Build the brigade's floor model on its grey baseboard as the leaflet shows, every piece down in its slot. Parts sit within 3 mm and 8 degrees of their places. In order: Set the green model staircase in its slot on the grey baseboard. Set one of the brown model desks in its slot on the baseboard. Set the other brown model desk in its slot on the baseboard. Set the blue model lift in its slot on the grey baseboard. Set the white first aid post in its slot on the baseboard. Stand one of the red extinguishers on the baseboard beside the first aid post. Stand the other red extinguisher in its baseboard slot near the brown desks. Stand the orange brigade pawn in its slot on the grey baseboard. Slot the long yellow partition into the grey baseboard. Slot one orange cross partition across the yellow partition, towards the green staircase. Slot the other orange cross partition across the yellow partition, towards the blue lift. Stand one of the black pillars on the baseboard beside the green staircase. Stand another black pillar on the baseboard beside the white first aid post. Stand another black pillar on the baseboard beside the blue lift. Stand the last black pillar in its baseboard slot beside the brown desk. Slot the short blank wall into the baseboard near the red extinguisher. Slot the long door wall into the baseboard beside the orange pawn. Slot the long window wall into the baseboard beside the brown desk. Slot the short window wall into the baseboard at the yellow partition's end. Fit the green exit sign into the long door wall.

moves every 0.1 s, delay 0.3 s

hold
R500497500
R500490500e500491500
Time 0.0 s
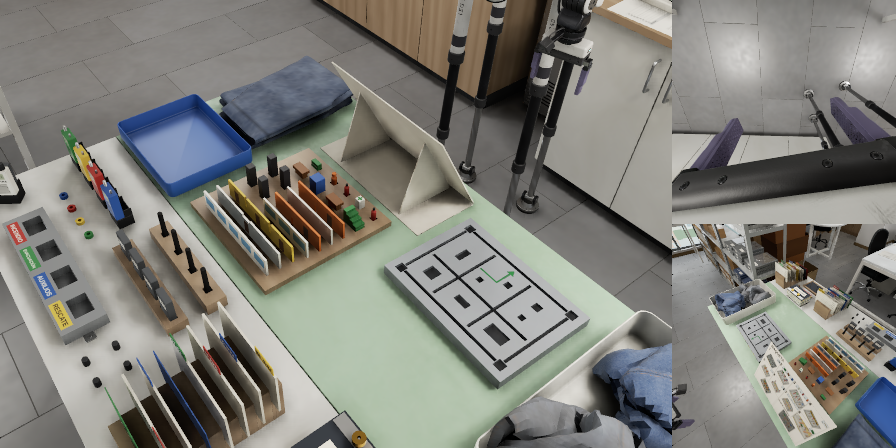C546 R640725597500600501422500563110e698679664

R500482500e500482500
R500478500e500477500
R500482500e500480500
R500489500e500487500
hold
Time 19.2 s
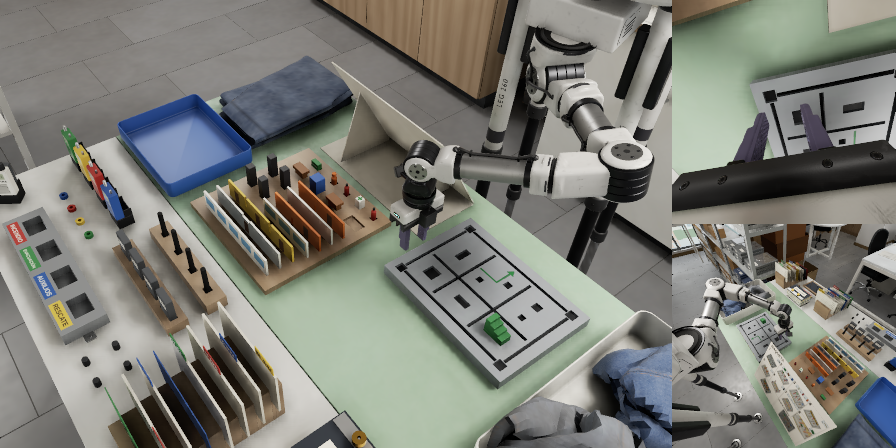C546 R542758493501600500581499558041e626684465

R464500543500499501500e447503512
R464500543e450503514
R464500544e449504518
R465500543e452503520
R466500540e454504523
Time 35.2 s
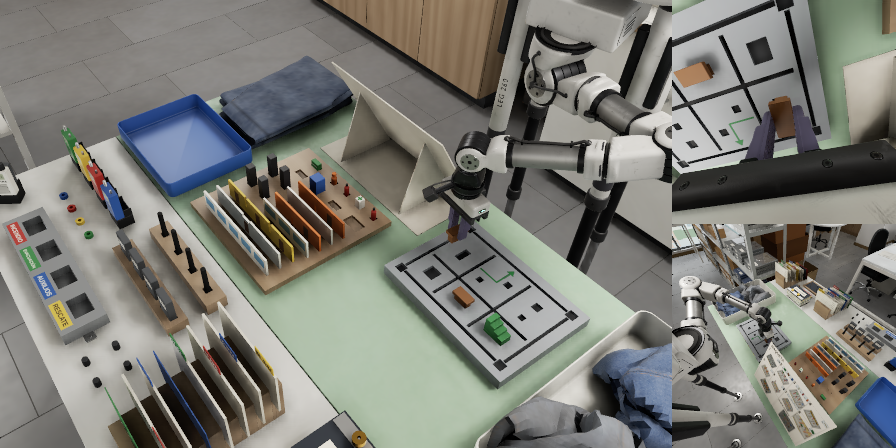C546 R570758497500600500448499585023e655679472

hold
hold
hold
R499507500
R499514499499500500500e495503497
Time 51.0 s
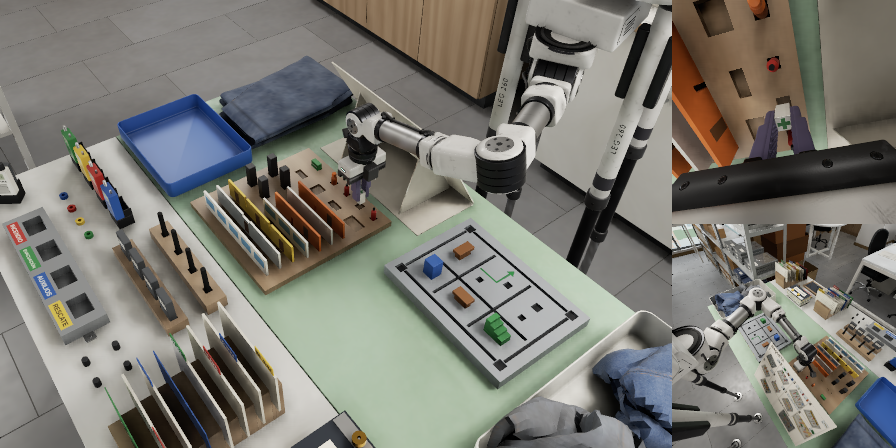C546 R516768540500600500581500559017e577689476

R528490450e553491484
R532495451500501500500e555494487
R536498454e557496490
R540500457e557498494
R543500460e558498498
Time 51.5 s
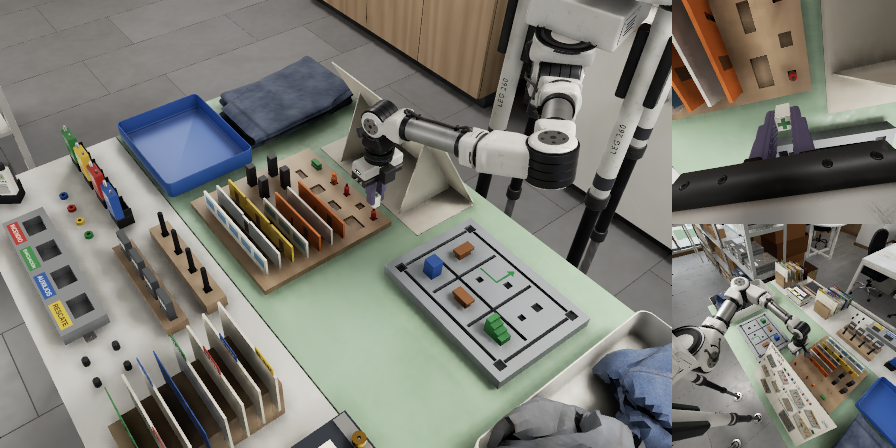C546 R525755519500600501581500559017e599680468

R545500462e559498502
R546500464500501499500e559497506
R548500466e559498510
R549500468e559498514
R550500470e557496519
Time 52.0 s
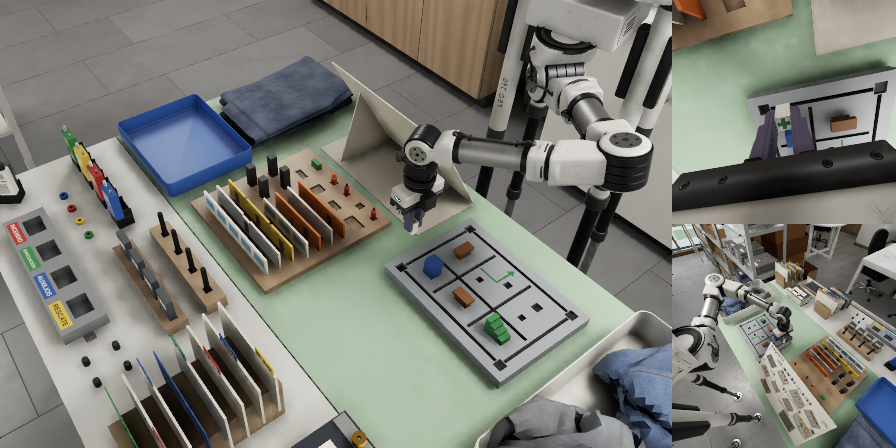C546 R546754497499600501581500558017e629679466

R551500471e555496523
R551500471e551499525
R551500470e550499528
R551502470e544501529
R550504471499501499500e539501529
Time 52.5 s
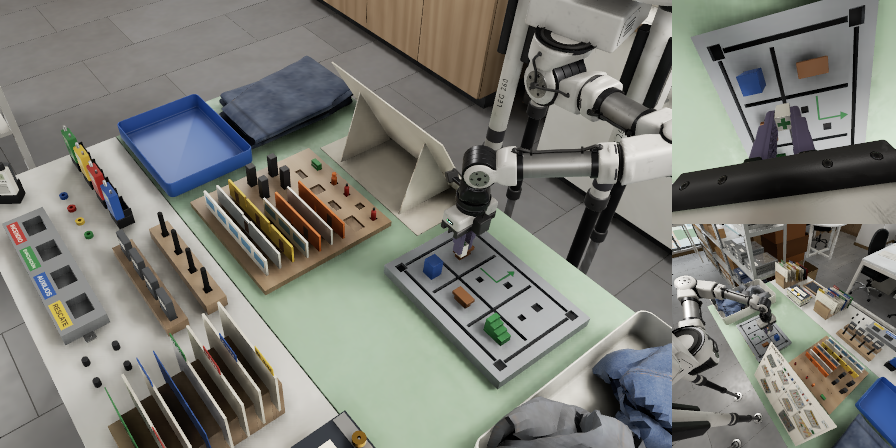C546 R572754481500600501582500558017e660677474

R548508472e535501528
R546513474e528504525
R537519479500500500500
R526523485
R514522491
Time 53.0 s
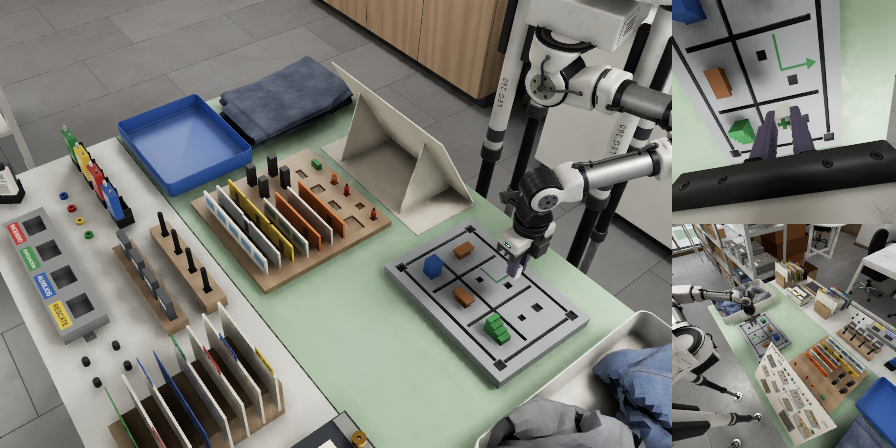C546 R597756466500600501582500557017e682678489

R506518496
R501510499
R500504500
hold
hold
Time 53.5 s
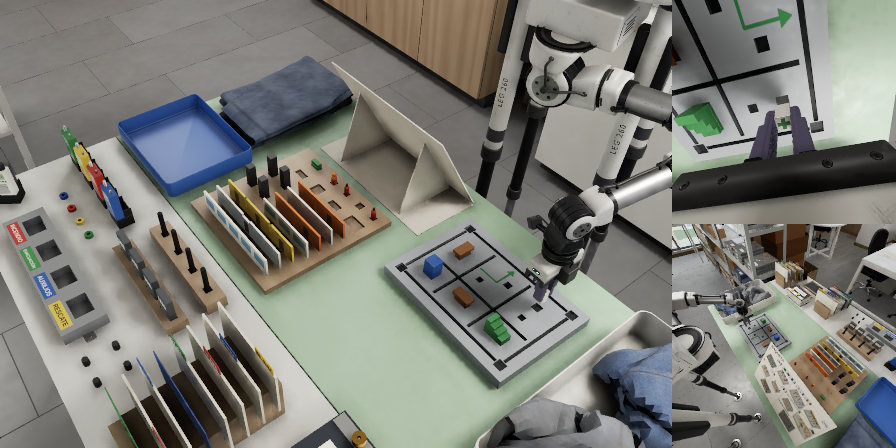C546 R609766459500600501582500557017e689684495

R499506500
R498512501
R498512501
R499509500
R500507500
R500506500
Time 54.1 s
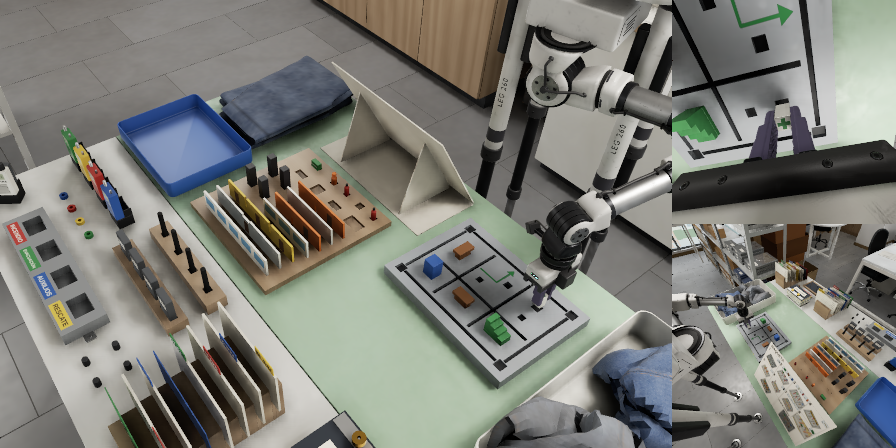C546 R609769459500600501582500557017e688686494

R500505500
R500504500
hold
R500501500
hold
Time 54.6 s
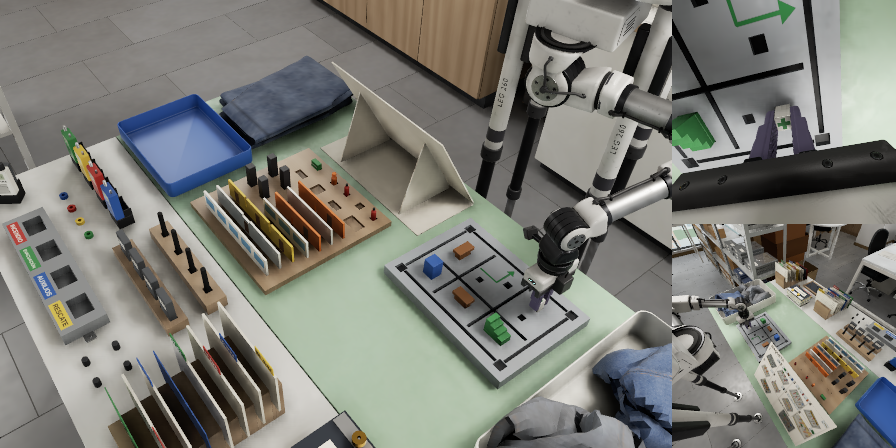C546 R609773459500600501582500557017e688688493

hold
R500501500500500500511
hold
hold
hold
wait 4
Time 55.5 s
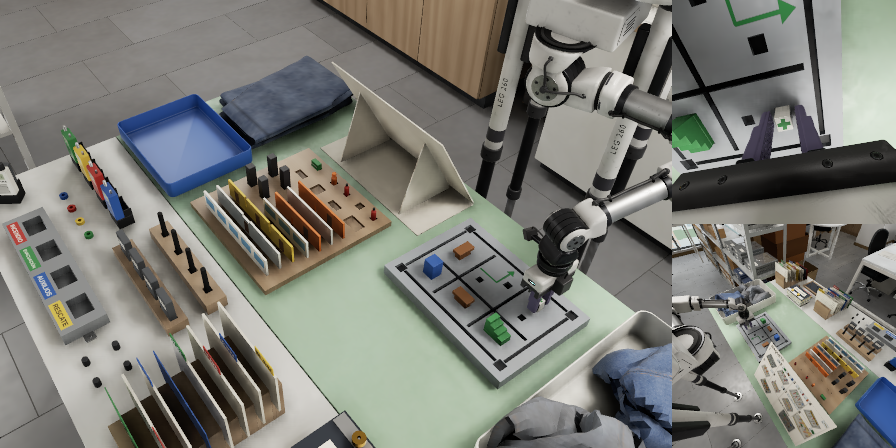C546 R609773459500600501582500557028e688688493

R500490500e500491501
R499479501e499485501
R491469505e497483499
R480467512e492484494
R468474519e484487486
R459483525e477492479
R454491528501499500500e468496473
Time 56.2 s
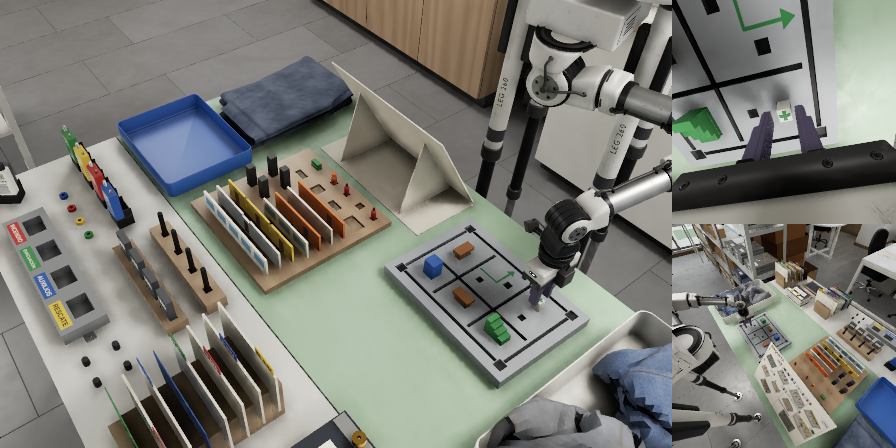C546 R608766460500600500582500557028e688684494

R453496529501499500503e465499472
R453499529e461501472
R453500529e458503473
R453500529e453504474
R453500529500499501500e451504477
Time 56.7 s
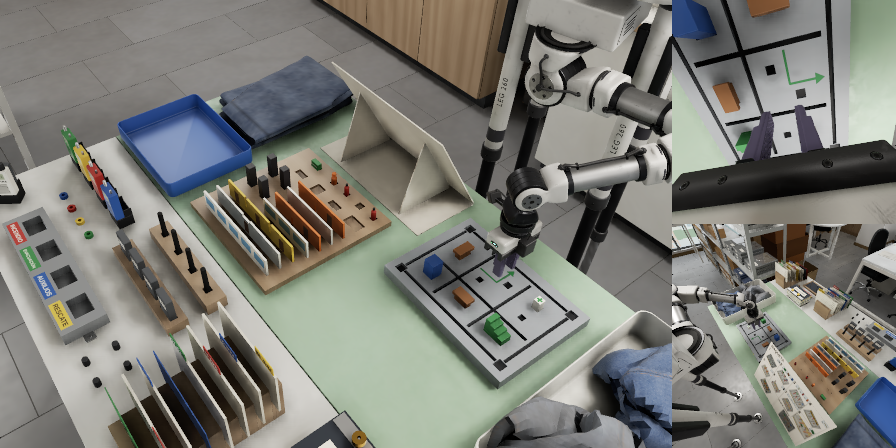C546 R587758472500600501582499557028e674679483

R453500528e448503480
R453500528e445503483
R453500529
R454500529
R454500530e442504494
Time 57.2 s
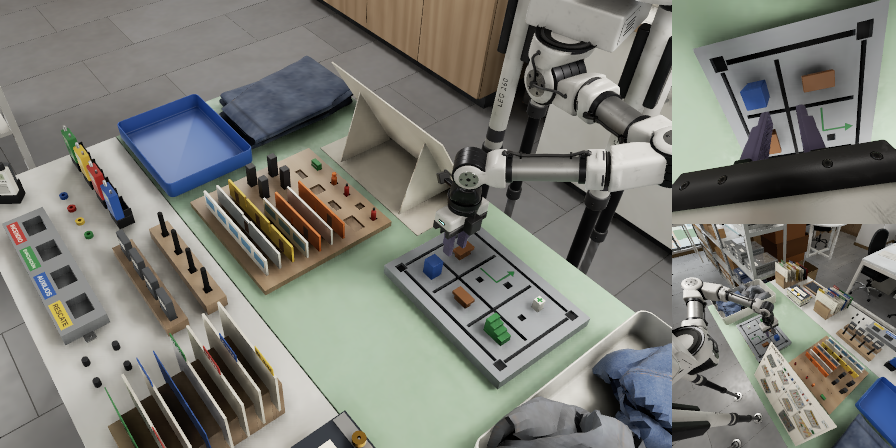C546 R563758487500600501581500558031e650681470

R455500531e443501498
R457500534500499500500
R461500537
R468500541
R476500543e457501509
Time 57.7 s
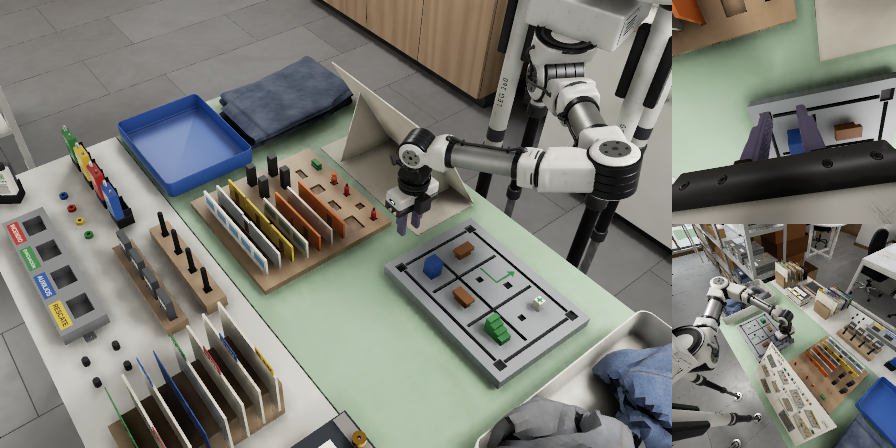C546 R539758502500600501581499558031e620683465

R486501540e466498509
R494503534
R499507523
R501509514
R501506507
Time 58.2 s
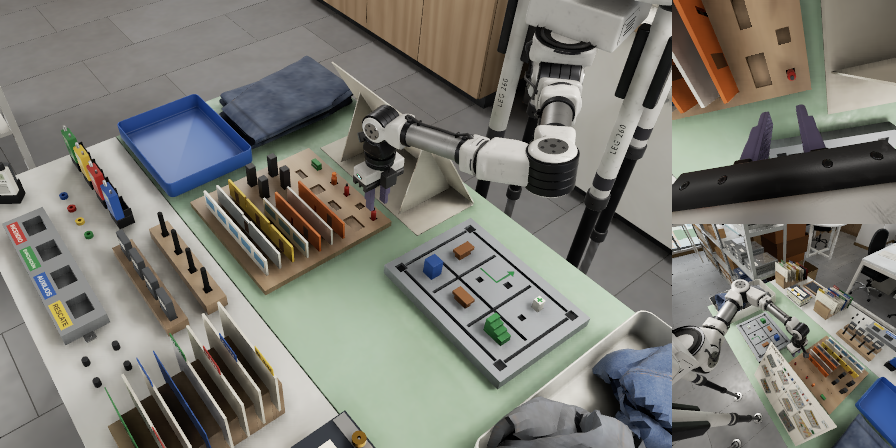C546 R525758523501600500581499559031e595684469

hold
hold
hold
R500511500
R499523501
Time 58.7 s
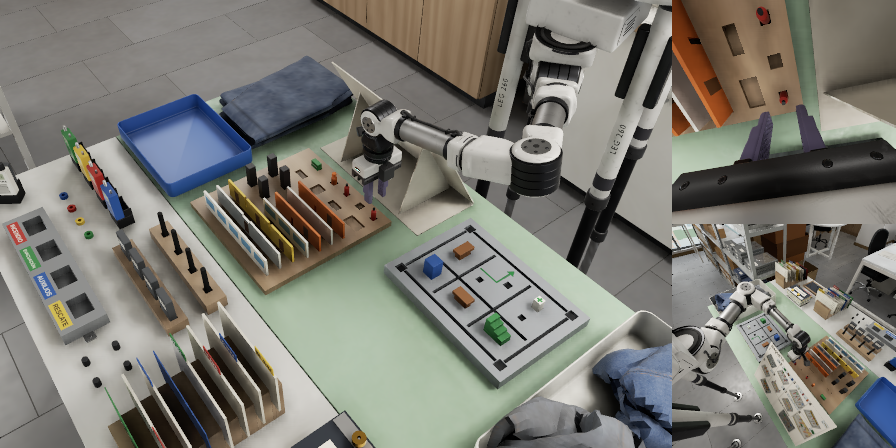C546 R524761530500600500581499559031e590686471

R499530501
R499530500e496514501
R500525499
R500518499
R500509500
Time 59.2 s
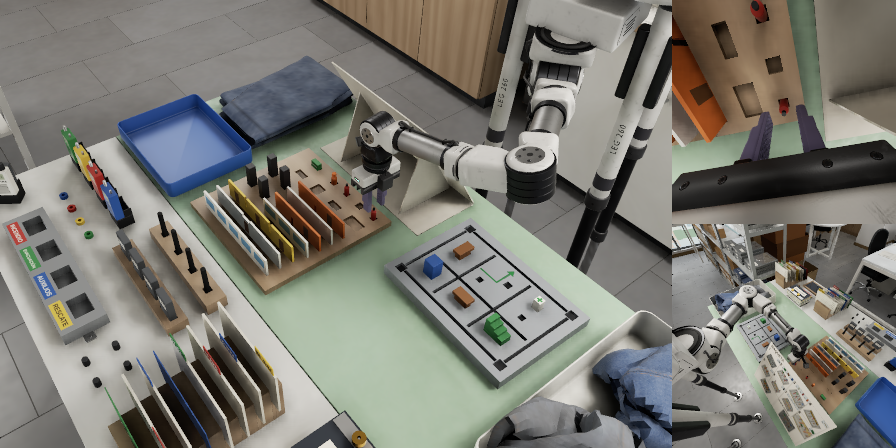C546 R524770530501600501581499559031e589690471

R500503500
R500500500
R500500500500499500469
hold
hold
hold
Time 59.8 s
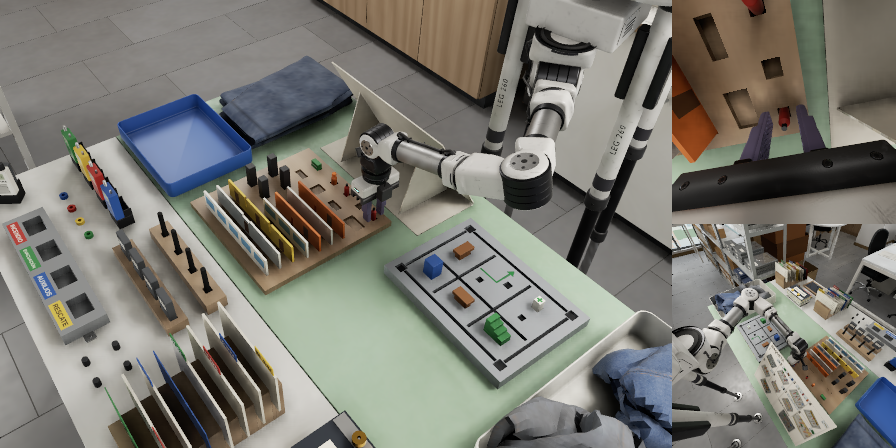C546 R524776530500600501581499559031e588694471

hold
hold
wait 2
R500490500
R501478498
R504467490e512480496
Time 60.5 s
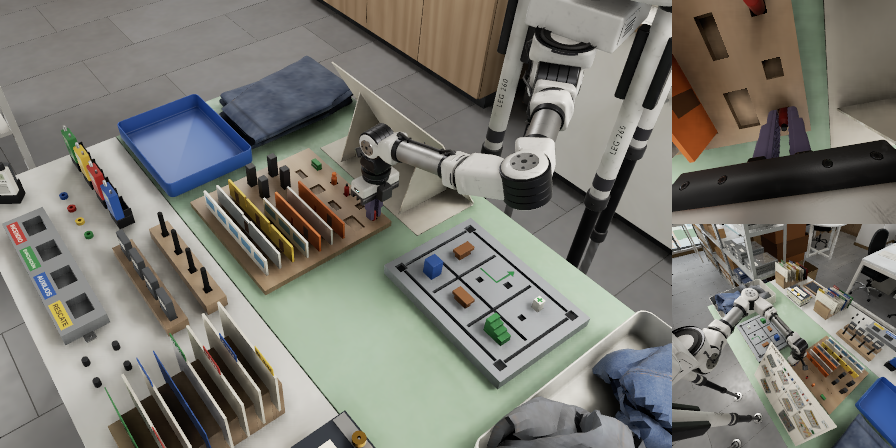C546 R524776530500600501580499560011e588694471

R508463482500501500500e523476492
R514466470e533478491
R521473462e543483490
R526481457e549488491
R529486456e553489493
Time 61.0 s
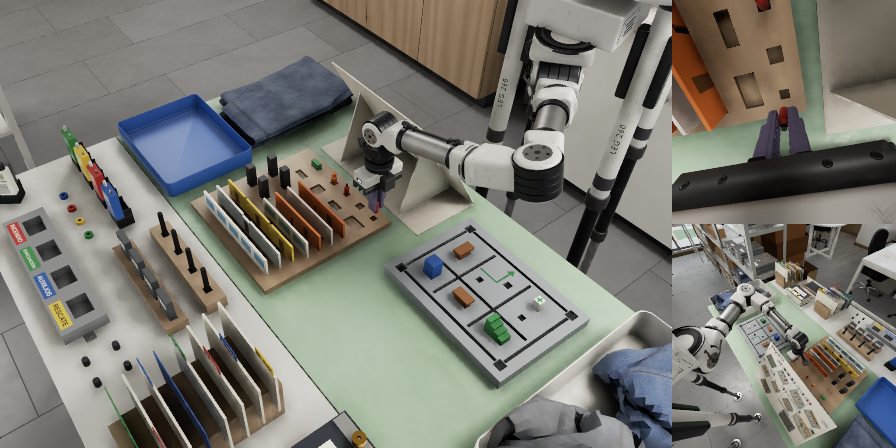C546 R526764526500600501581500559011e593687469

R533492457500501500500e555492496
R536495458
R538498459
R539499461
R540500462e553498509
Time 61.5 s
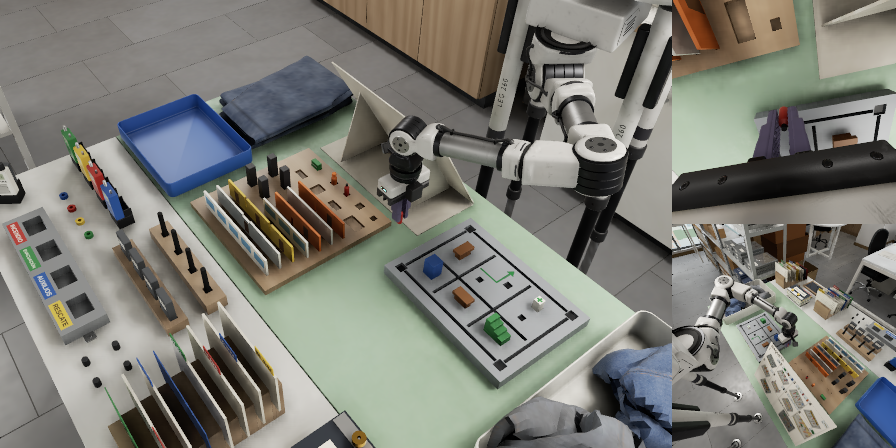C546 R539755505500600501581500559011e619681465

R542500463e550495513
R543500464500501499500e549497515
R543500465e547497518
R542500465
R542501465
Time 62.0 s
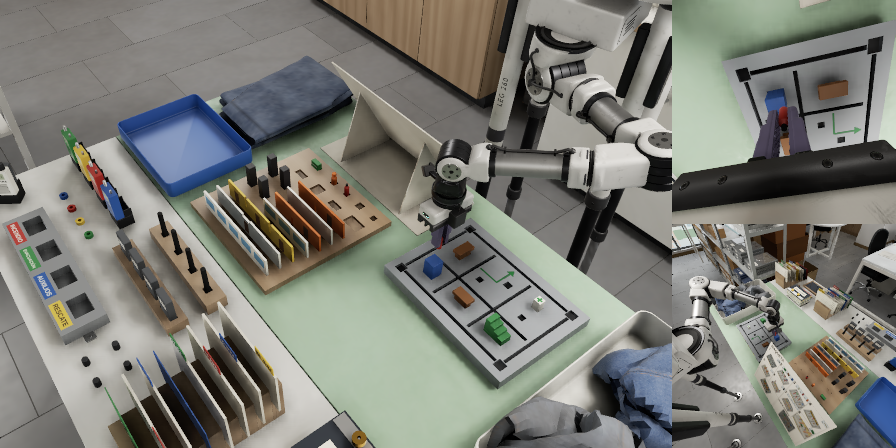C546 R560754485499600501581500558011e647680469

R542502465e537501520
R543505465e532500520
R541509467499501500500e528503519
R537514470e523509516
R529519476e516510511
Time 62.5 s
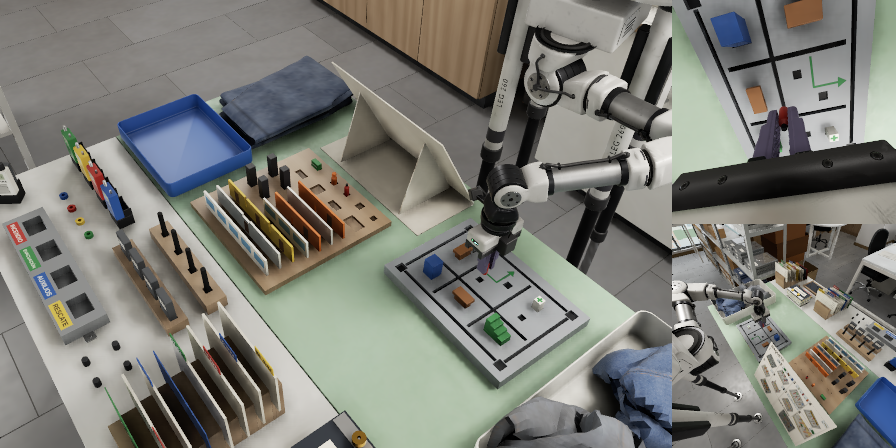C546 R581754467500600501582499557011e669680479

R520523483
R511521491
R504517496
R501510499
hold
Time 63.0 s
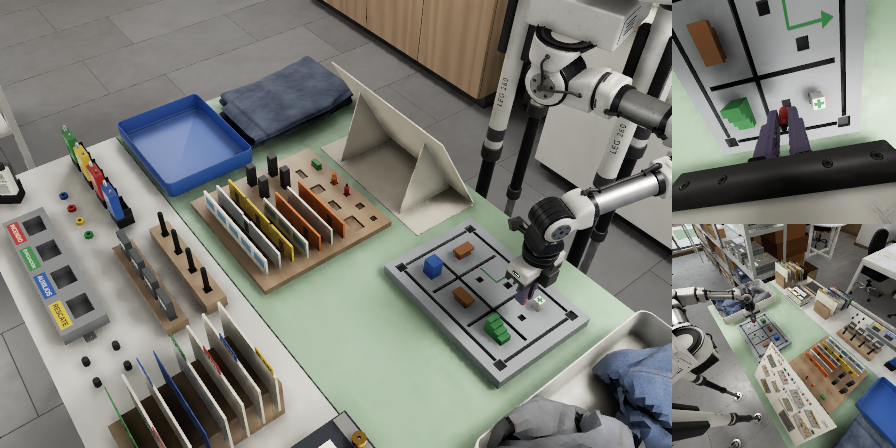C546 R598762454500600501582500557011e680684486

hold
hold
R499505501
R499511501
R499512501
R500509500
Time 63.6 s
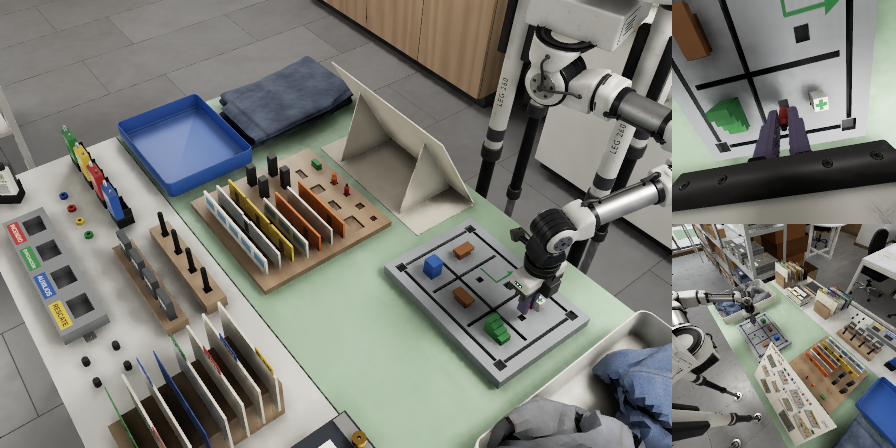C546 R599767453500600501582500557011e680687486

R500506500
R500506500
R500505500
R500504500
R500502500
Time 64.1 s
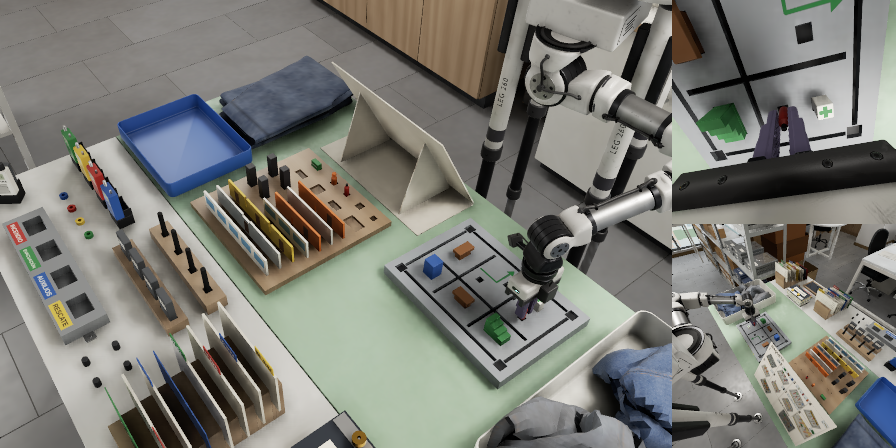C546 R599772453500600501582500557011e680690486

R500501500
hold
hold
R500500500500500500512
hold
hold
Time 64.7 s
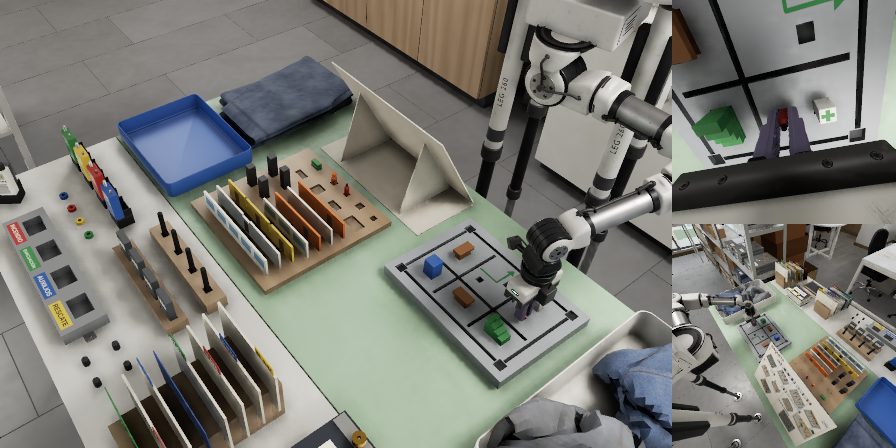C546 R599773453500600501582500557011e680691486

hold
hold
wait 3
R500490500e501491501
R499478500e500485501
R496466503e499480501
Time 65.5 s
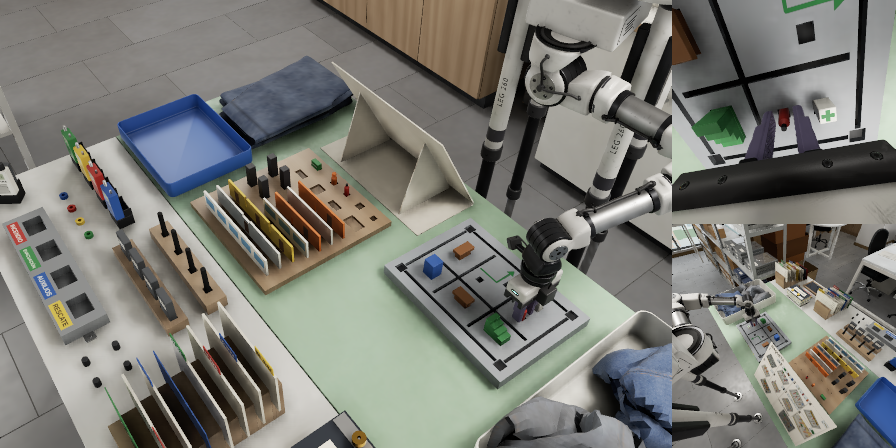C546 R599773453500600501582500557023e680691486

R490462509
R477472520
R464486529e479493485
R457496534e472495480
R457499535500500500507
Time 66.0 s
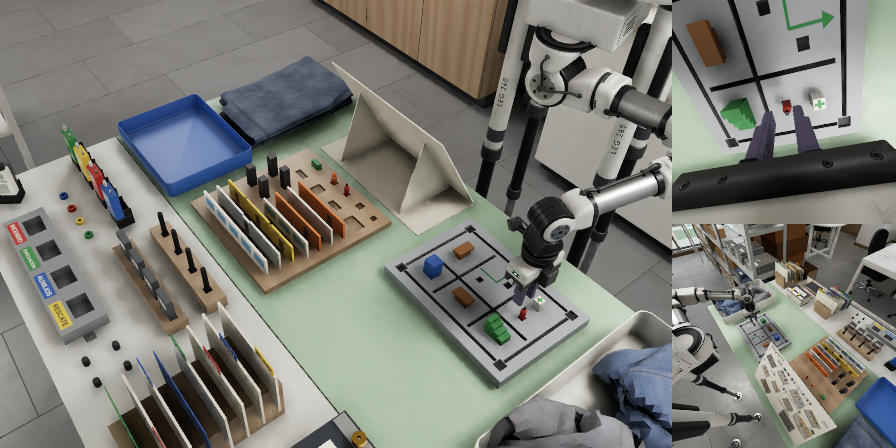C546 R597760455500600500582500557023e680684486

R457500536500499500500
R457501536
R457501536e458500480
R457500536
R457500536
